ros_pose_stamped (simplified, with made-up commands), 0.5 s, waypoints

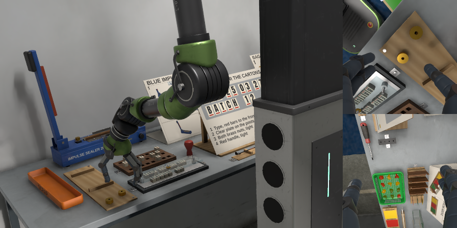R 519 -683 366, 1 0 -100, 100 0 1, 126, tips 0 -75 146, 12 74 147, -12 74 147. L 377 268 60, 1 0 -100, 78 63 1, 82, tips 0 50 145, 12 -49 147, -12 -49 146. Base. Camera -718 778 605, 80 -53 -28, -57 -82 -9
right_pose: {position: {x: 0.5189, y: -0.6829, z: 0.3659}, orientation: {x: 0.707, y: 0.707, z: 0.003, w: 0.002}}
right_gripper: {position: 0.1261}
right_thumb: {thumb_x: 0.0000, thumb_y: -0.0749, thumb_z: 0.1456}
right_index: {index_x: 0.0115, index_y: 0.0736, index_z: 0.1467}
right_middle: {middle_x: -0.0115, middle_y: 0.0736, middle_z: 0.1467}
left_pose: {position: {x: 0.3766, y: 0.2679, z: 0.0603}, orientation: {x: 0.429, y: 0.903, z: 0.001, w: 0.004}}
left_gripper: {position: 0.0818}
left_thumb: {thumb_x: 0.0000, thumb_y: 0.0501, thumb_z: 0.1453}
left_index: {index_x: 0.0115, index_y: -0.0489, index_z: 0.1469}
left_middle: {middle_x: -0.0115, middle_y: -0.0488, middle_z: 0.1464}
base: {forward: 0.0000, left: 0.0000, turn_left: 0.000}

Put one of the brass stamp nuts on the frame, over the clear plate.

right_pose: {position: {x: 0.5278, y: -0.6831, z: 0.3619}, orientation: {x: 0.707, y: 0.707, z: 0.000, w: -0.001}}
left_pose: {position: {x: 0.3823, y: 0.2683, z: 0.0578}, orientation: {x: 0.429, y: 0.903, z: -0.001, w: 0.001}}
left_gripper: {position: 0.0822}
left_thumb: {thumb_x: 0.0000, thumb_y: 0.0506, thumb_z: 0.1452}
left_index: {index_x: 0.0115, index_y: -0.0492, index_z: 0.1468}
left_middle: {middle_x: -0.0115, middle_y: -0.0492, middle_z: 0.1472}
base: {forward: 0.0022, left: 0.0001, turn_left: 0.000}
